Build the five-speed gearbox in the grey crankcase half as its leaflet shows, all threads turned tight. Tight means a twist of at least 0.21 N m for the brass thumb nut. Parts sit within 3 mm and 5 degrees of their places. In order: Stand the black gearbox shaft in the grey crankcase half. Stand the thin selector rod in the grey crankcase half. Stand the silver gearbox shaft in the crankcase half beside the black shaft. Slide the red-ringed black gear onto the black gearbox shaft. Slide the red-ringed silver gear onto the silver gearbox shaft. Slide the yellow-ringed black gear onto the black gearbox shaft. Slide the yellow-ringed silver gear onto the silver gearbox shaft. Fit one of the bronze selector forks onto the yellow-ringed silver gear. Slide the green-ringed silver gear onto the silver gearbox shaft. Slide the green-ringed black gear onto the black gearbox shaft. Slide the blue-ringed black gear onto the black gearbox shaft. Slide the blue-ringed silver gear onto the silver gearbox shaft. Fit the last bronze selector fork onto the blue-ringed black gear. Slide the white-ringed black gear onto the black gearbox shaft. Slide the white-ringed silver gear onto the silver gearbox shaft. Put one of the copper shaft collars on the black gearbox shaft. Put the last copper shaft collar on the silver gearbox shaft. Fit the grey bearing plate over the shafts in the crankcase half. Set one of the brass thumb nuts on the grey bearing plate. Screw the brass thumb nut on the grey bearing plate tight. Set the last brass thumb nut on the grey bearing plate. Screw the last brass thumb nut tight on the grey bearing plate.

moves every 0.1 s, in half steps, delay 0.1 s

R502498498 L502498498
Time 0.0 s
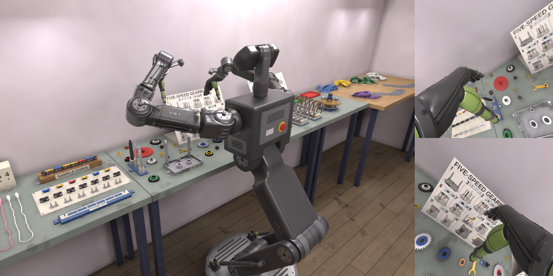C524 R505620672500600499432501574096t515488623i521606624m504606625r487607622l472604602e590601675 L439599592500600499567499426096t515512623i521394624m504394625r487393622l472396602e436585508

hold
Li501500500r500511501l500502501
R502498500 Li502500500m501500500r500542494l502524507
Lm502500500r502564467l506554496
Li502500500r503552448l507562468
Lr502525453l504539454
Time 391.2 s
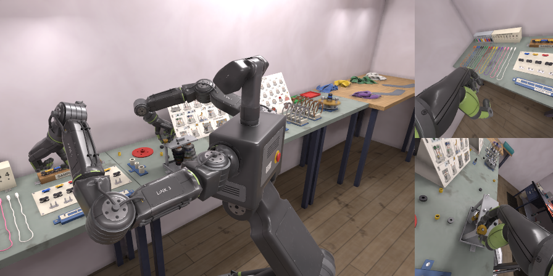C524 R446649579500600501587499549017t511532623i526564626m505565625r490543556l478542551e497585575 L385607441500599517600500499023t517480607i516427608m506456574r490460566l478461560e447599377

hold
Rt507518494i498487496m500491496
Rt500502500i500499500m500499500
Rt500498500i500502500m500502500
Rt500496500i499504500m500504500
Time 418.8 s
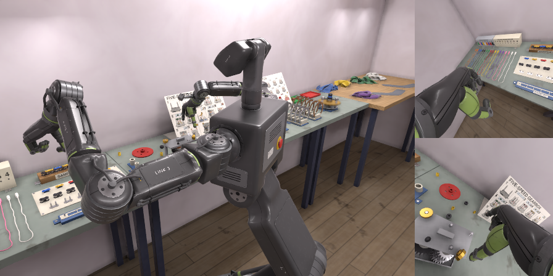C524 R474634601500600500444500583071t515488623i515606624m506543574r490540566l479539560e561593607 L385593441500599517600500499023t517480607i516427608m506456574r490460566l478461560e447585377

R502498500502500500500e490542496
Re488546495
Re492546494
Re490546492
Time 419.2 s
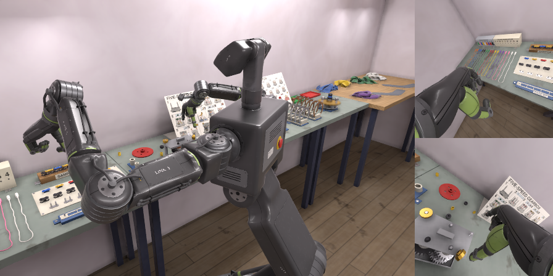C524 R474634602500600500444500583071t515488623i515606624m506543574r490540566l479539560e560602607 L385593441500599517600500499023t517480607i516427608m506456574r490460566l478461560e447585377

Re486548491
R502498498e479550487
Re479552485
Re477554481
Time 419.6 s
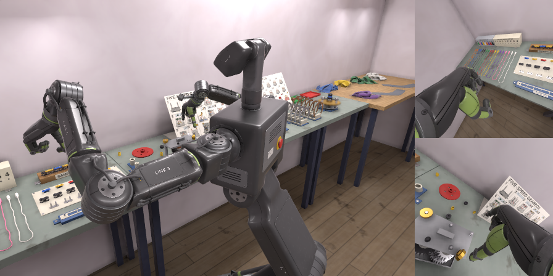C524 R474634601500600500444500583071t515488623i515606624m506543574r490540566l479539560e557612605 L385593441500599517600500499023t517480607i516427608m506456574r490460566l478461560e447585377

Re475556477
R504498498500500502500t499513502i500487502e483548479
R514498493496502510500t499517502i500483502e516524491
R525500487491506520500i500485501
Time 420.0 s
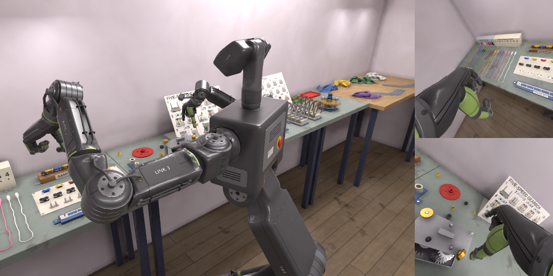C524 R475634601498600499444500583062t515494624i515599625m506543574r490540566l479539560e553623600 L385594441500599517600500499023t517480607i516427608m506456574r490460566l478461560e447585377

R533502485489508528500t500510500i500489500
R533502483487508531500t500509500i500489500
R533504483485510533500t500511499i500488500
R529506483485510533500t500510500i500496500
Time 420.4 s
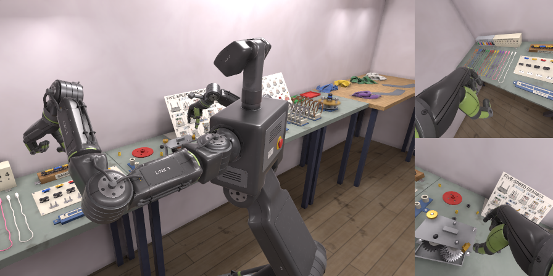C524 R480634597478597492450496587038t515509625i515582626m506543574r490540566l479539560e566625599 L386593441500599517600500499023t517480607i516427608m506456574r490460566l478461560e447585377

R527508483485508533500t500503500i500495500
R525510485485508533500t500502500
R523512485485508533500t500502500
R523512485487510531500i500496499
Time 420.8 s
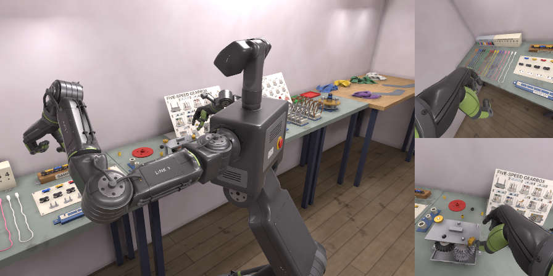C524 R485636594454587484458494590029t515516625i515576626m506543574r490540566l479539560e585627594 L385593441500599517600500499023t517480607i516427608m506456574r490460566l478461560e447585377

R522514489487510531500t500501500i500499500
R520516491485510533500t500501500
R518518491485510533500
R516518491485510533500
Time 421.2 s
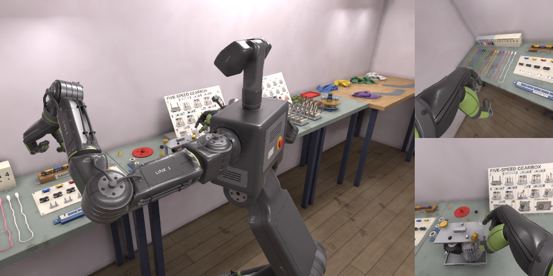C524 R488638592436574481465494593027t515517625i515575625m506543574r490540566l479539560e596639578 L386593441500599517600500499023t517480607i516427608m506456574r490460566l478461560e447585377

R514520493487508533500
R512522495487508533500
R510524496485510531500
R508522498485510531500
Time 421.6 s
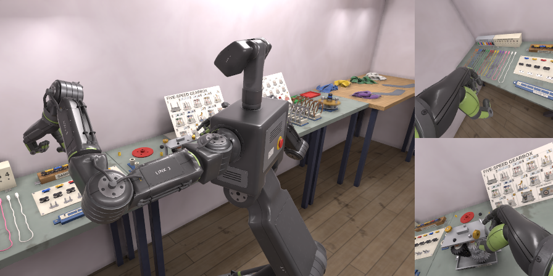C524 R490642590417552480474496596026t515518625i515576626m506543574r490540566l479539560e603650557 L386593441500599517600500499023t517480607i516427608m506456574r490460566l478461560e447585377

R506520498489508527500
R504518500491506520500
R502510500495504512500
hold
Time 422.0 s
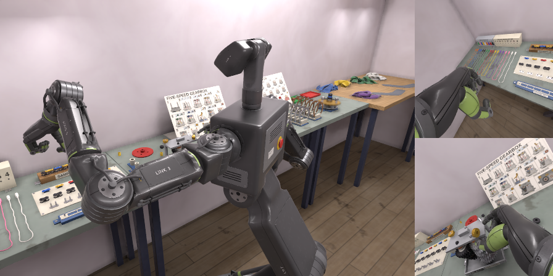C524 R491646590408535481480500598026t515518625i515576626m506543574r490540566l479539560e604654542 L386593440500599517600500499023t517480607i516427608m506456574r490460566l478461560e447585377

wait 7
R500500502
hold
R500500502
R500500502
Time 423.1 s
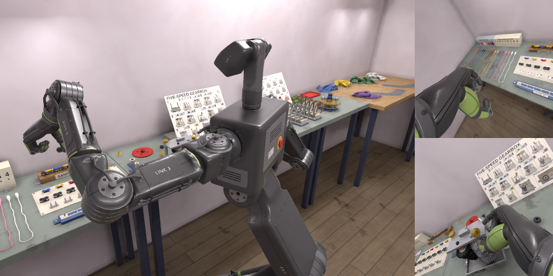C524 R491646590408534482480500598026t515518625i515576626m506543574r490540566l479539560e604654541 L386593441500599517600500499023t517480607i516427608m506456574r490460566l478461560e447585377

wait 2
R494502502
R484506503
R478510501
R476510499
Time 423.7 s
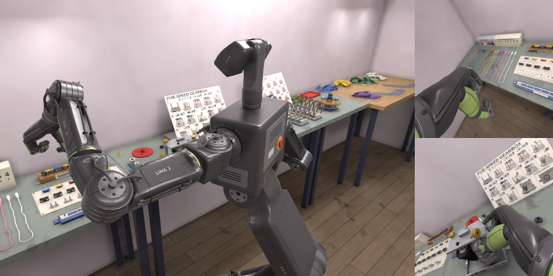C524 R489647590408534482480500598026t515518625i515576626m506543574r490540566l479539560e602656541 L386593441500599517600500499023t517480607i516427608m506456574r490460566l478461560e447585377

R478508497
R478508497e478512503
R484506497
hold
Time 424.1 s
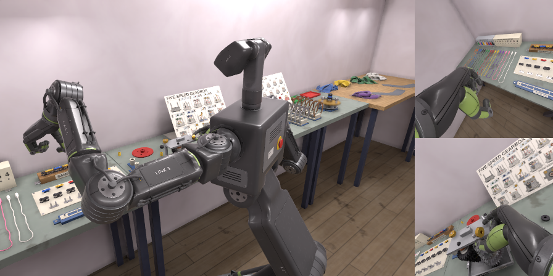C524 R484649589408534481480500598026t515518625i515576626m506543574r490540566l479539560e596659541 L386593441500599517600500499023t517480607i516427608m506456574r490460566l478461560e447585377

hold
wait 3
R502498500
R504496500t500505500i500494500
hold
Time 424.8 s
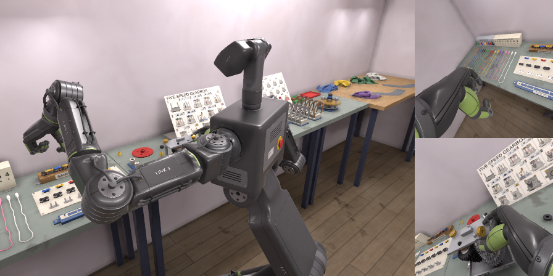C524 R483649589408534481480500598026t515518625i515576626m506543574r490540566l479539560e596660541 L386593441500599517600500499023t517480607i516427608m506456574r490460566l478461560e447585377

Rt500505500i500494500
Rt500505500i500494500
Rt500505500i500494500
Rt500505500i500494500
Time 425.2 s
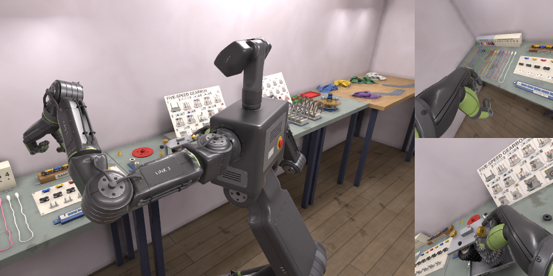C524 R483649589408534481480500598018t515523625i515569626m506543574r490540566l479539560e596659541 L386593441500599517600500499023t517480607i516427608m506456574r490460566l478461560e447585377

Rt500506500i500494500
Rt500504499i500495499
Rt501510497i501489496m500500498r500500498l500500498
Rt502516495i503483494m501500497r500500497
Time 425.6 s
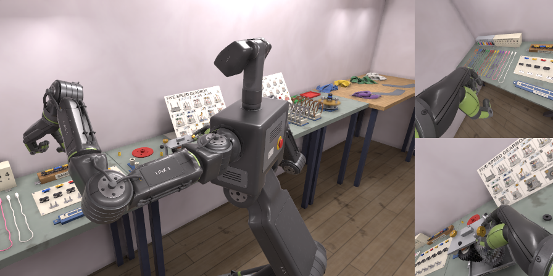C524 R483649589408534481480500598013t515526625i515566626m506543574r490540566l479539560e596659541 L386593441500599517600500499023t517480607i516427608m506456574r490460566l478461560e447585377

Rt502518494i503483494l501500497
Rt502519495m500500497r500500497l501501497
Ri502483495m500500497r500500497
Rm500500497l500500498
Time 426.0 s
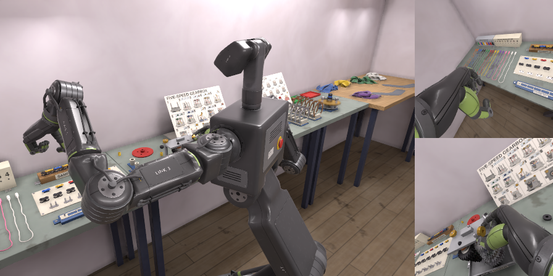C524 R483649589408534481480500598011t515527624i516564625m507543571r490540563l479539557e596659541 L386593441500599517600500499023t517480607i516427608m506456574r490460566l478461560e447585377

Rm500500497r500500497l500500498
R502490502
R502480500i502482494m500500497r500501497l500501498
R502470500
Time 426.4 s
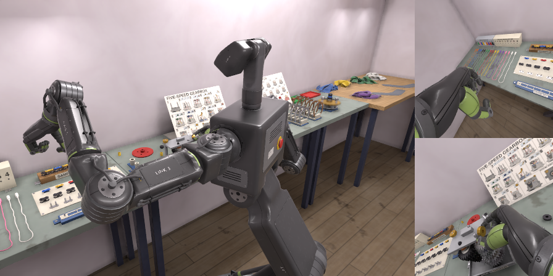C524 R483648589408534481480500598011t515527624i516564626m507544567r490540560l479540554e596659542 L386593441500599517600500499023t517480607i516427608m506456574r490460566l478461560e447585377

R502470502m500500497r500501498l500501498
R502478502
hold
Rm500501499r500501499l500501499
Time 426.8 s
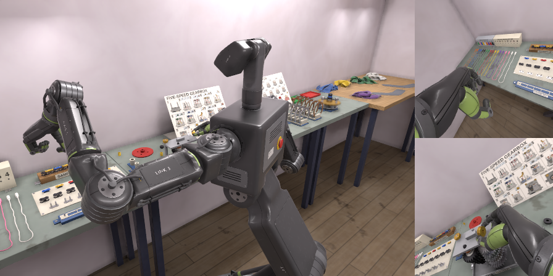C524 R483643589408534481480500598011t515527624i515564626m507544564r490541557l478541552e595660544 L386593441500599517600500499023t517480607i516427608m506456574r490460566l478461560e447585377

hold
hold
R500494502506496490500r499501499
R498490504511494477500
R496486506515492471500
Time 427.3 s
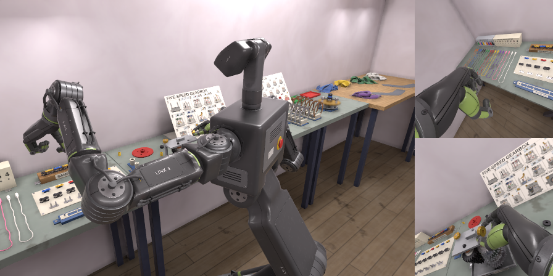C524 R483642589410539481478498598012t515527624i515564626m507545563r490542556l478542551e595659546 L386593440500598517600500499023t517480607i516427608m506456574r490460566l478461560e447585377

R496488506517490469500
R494488508519490467500
R492486510519490467500
R490486510517492467500
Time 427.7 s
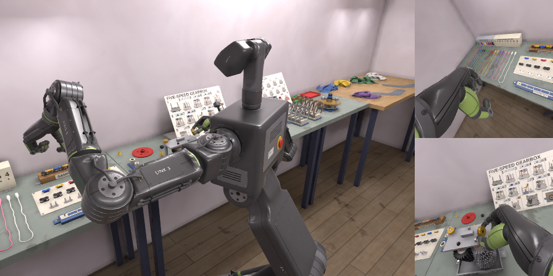C524 R482641590423561481470492595012t515527624i515564626m507545563r489542556l478542551e592654562 L386593441500599517600500499023t517480607i516427608m506456574r490460566l478461560e447585377

R491488512517492467500
R489490515517490467500
R489490515517490467500
R489490515519490467500 L502498500
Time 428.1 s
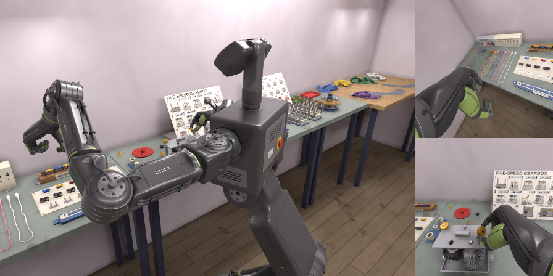C524 R480640593442580485461489592012t515527624i515564626m507545563r489542556l478542551e584646579 L385593441500599517600500499023t517480607i516427608m506456574r490460566l478461560e447585377

R489492515519492467500
R489492515517492467500
R489492515517490467500
R489494513517490469500
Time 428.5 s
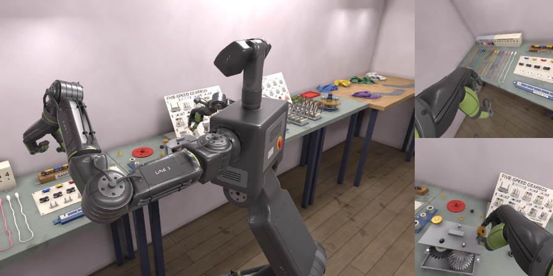C524 R478639597464593493452488587012t515527624i515564626m507545563r489542556l478542551e573636591 L385594441500599517600500499023t517480607i516427608m506456574r490460566l478461560e447585377

R488496511517490469500
R488496511517490469500
R488498511519492467500
R490498508519492467500
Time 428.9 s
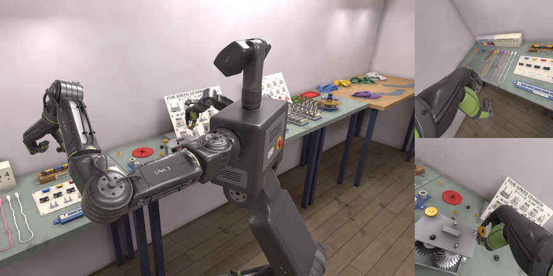C524 R476639600488599504443490582012t515527624i515564626m507545563r489542556l478542551e562631596 L385594441500599517600500499023t517480607i516427608m506456574r490460566l478461560e447585377

R490500506517490467500
R492502506517490469500
R494504502517492469500
R496504502515492471500
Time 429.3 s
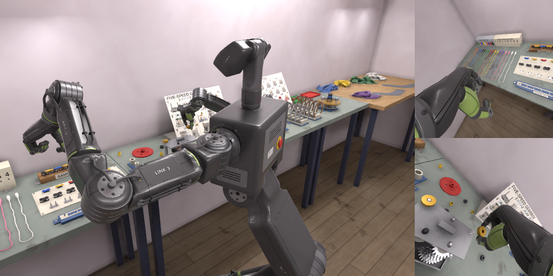C524 R474639601511598517436494576012t515527624i515564626m507545563r489542556l478542551e550628598 L385594441500599517600500499023t517480607i516427608m506456574r490460566l478461560e447585377

R496502500513492475500
R500500500507496486500
hold
hold
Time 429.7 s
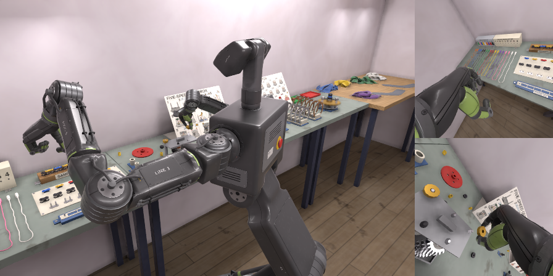C524 R474640602525594525432499573012t515527624i515564626m507545563r489542556l478542551e543626598 L385594441500599517600500499023t517480607i516427608m506456574r490460566l478461560e447585377

hold
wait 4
R504498500
hold
hold
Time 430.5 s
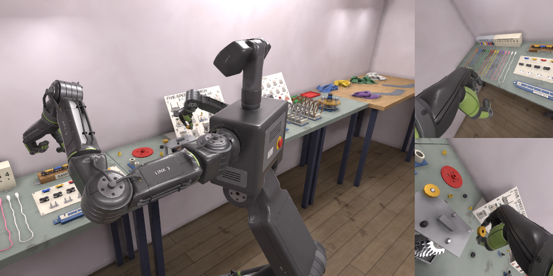C524 R474640602525594525432499573012t515527624i515564626m507545563r489542556l478542551e544626598 L385594441500599517600500499023t517480607i516427608m506456574r490460566l478461560e447585377

hold
R500512498
R498522496
R500524496
R502518498
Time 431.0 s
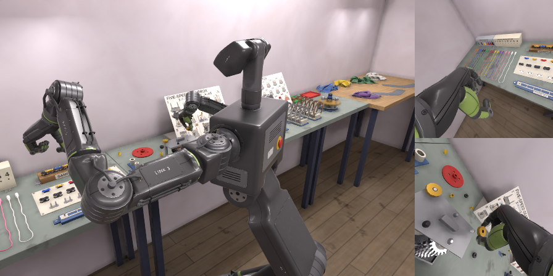C524 R473643601525594525432499573012t515527624i515564626m507545563r489542556l478542551e544627598 L385594441500599517600500499023t517480607i516427608m506456574r490460566l478461560e447585377

R504514500
R502510500
hold
hold
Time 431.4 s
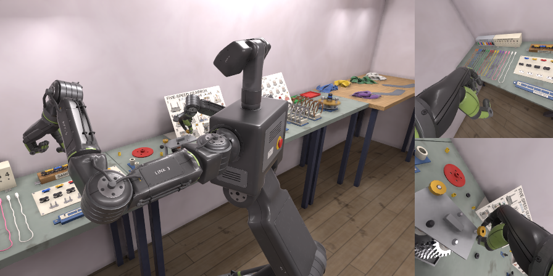C524 R473646601524594525432499573012t515527624i515564626m507545563r489542556l478542551e545628597 L385594441500599517600500499023t517480607i516427608m506456574r490460566l478461560e447585377

R504498500
hold
hold
hold
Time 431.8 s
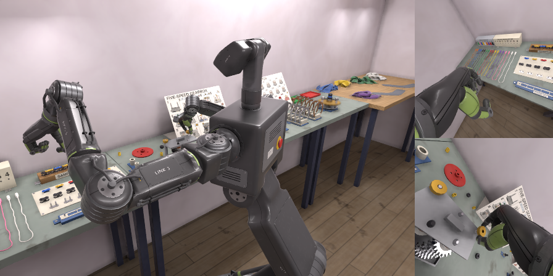C524 R473646601525594525432499573012t515528624i515564626m507545563r489542556l478542551e545628597 L385594441500599517600500499023t517480607i516427608m506456574r490460566l478461560e447585377

hold
hold
R504498500
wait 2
R504502500t501517495r500501500
